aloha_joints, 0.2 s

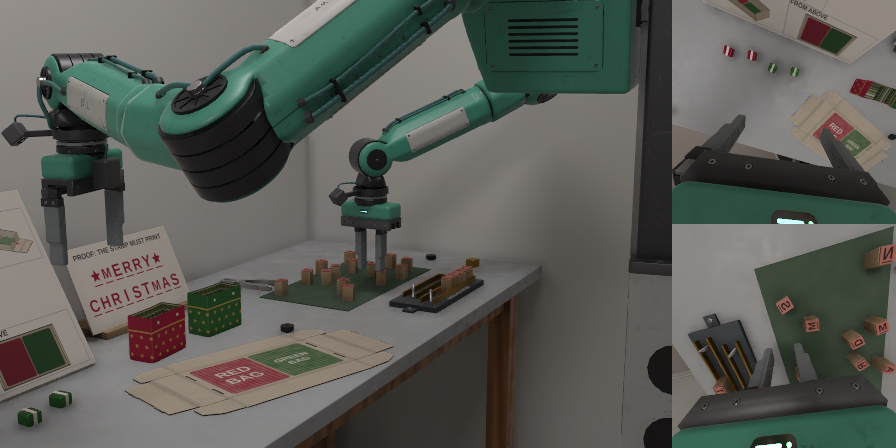R joints 22 59 -57 99 55 -68 -40, 445 -399 64, -1 0 -100, 97 -24 -1, 31. L joints 41 42 -46 94 56 -98 36, 594 303 234, 0 0 -100, 0 -100 0, 110. Torso joints 829. Base. Camera -117 1284 486, 35 -92 -19, -94 -35 -1
[0.719, 0.731, -0.798, 1.647, 0.979, -1.712, 0.629, 1.00, 0.384, 1.038, -0.988, 1.722, 0.955, -1.178, -0.693, 0.28, 0.829, 0.000, 0.000, 0.000]

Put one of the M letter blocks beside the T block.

[0.718, 0.731, -0.798, 1.648, 0.979, -1.712, 0.630, 1.00, 0.444, 0.955, -0.982, 1.621, 0.949, -1.212, -0.711, 0.28, 0.829, 0.000, 0.000, 0.001]
